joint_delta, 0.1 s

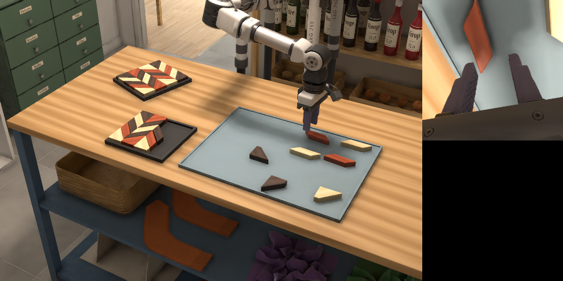R joints 4 100 -99 92 -81 81 3, 653 366 66, 1 0 -100, 99 -10 1, 38. Torso joints 626. Base. Camera 2058 855 1009, -71 -43 -56, -50 86 -2

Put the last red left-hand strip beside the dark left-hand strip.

R470491497484497496494500 B500500500
